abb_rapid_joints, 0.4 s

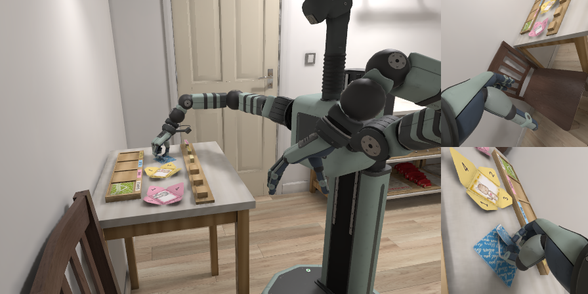R joints 114 85 66 77 53 -18 -109, 481 -534 10, 7 2 -100, 95 29 7, 2, tips 14 28 91, 15 49 92, 5 37 59, -8 34 53. L joints 164 66 44 108 65 -32 -81, 436 303 203, -1 0 -100, -77 64 1, 81, tips 13 10 103, 18 -89 104, 3 -89 105, -11 -90 102. Torso joints 590. Base. Camera 821 741 476, -42 -85 -31, -89 45 -3
T_ROB_R: MoveAbsJ [114.2,85.5,66.4,76.7,52.5,-18.0,-109.4], vmax, fine, tool0;
T_ROB_R: g_MoveTo 1.9;
T_ROB_R: Set_thumb [14.4,28.0,90.6];
T_ROB_R: Set_index [15.2,48.6,91.9];
T_ROB_R: Set_middle [5.3,36.5,58.8];
T_ROB_R: Set_ring [-8.3,33.8,52.5];
T_ROB_L: MoveAbsJ [164.5,65.9,43.8,108.4,65.0,-32.1,-80.5], vmax, fine, tool0;
T_ROB_L: g_MoveTo 80.6;
T_ROB_L: Set_thumb [12.6,10.3,103.3];
T_ROB_L: Set_index [17.7,-89.0,104.3];
T_ROB_L: Set_middle [3.4,-89.5,105.3];
T_ROB_L: Set_ring [-10.6,-90.1,102.1];
Set_torso [590.3];
Set_base [0.0,0.0,0.0];

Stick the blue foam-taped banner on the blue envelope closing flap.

T_ROB_R: MoveAbsJ [113.0,85.5,65.4,76.9,50.2,-17.9,-108.4], vmax, fine, tool0;
T_ROB_R: g_MoveTo 1.6;
T_ROB_R: Set_thumb [14.3,27.5,90.8];
T_ROB_R: Set_index [15.3,48.5,91.7];
T_ROB_R: Set_middle [5.2,36.6,59.3];
T_ROB_R: Set_ring [-8.3,33.8,52.4];
T_ROB_L: MoveAbsJ [164.4,65.8,43.8,108.3,64.9,-32.1,-80.5], vmax, fine, tool0;
Set_base [0.0,-0.1,0.0];
